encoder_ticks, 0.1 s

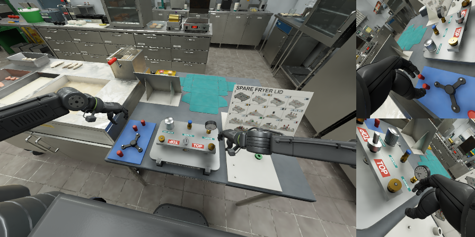R joints 94 56 -122 128 35 -47 71, 442 -149 929, 0 0 -100, 90 43 0, 41, tips 13 13 104, 20 66 106, 5 66 105, -8 34 55, -18 33 50. L joints 111 90 -120 117 93 -46 -11, 441 349 1004, -1 0 -100, -82 57 1, 35, tips 13 -15 104, 20 -63 106, 5 -63 105, -8 -34 55, -18 -33 50. Torso joints 770. Base. Camera 129 15 1437, 64 12 -76, 18 -98 0
3121,2686,662,3507,2446,1511,2857,41,13,13,104,20,66,106,5,66,105,-8,34,55,-18,33,50,3309,3076,684,3375,3105,1526,1920,35,13,-15,104,20,-63,106,5,-63,105,-8,-34,55,-18,-33,50,770,0,0,2048

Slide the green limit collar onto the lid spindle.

3133,2796,620,3452,2519,1652,2649,41,12,13,104,21,66,106,6,66,105,-8,34,55,-17,33,49,3309,3075,684,3375,3104,1527,1921,35,13,-15,104,20,-63,106,5,-63,105,-8,-34,56,-18,-33,50,770,0,0,2048
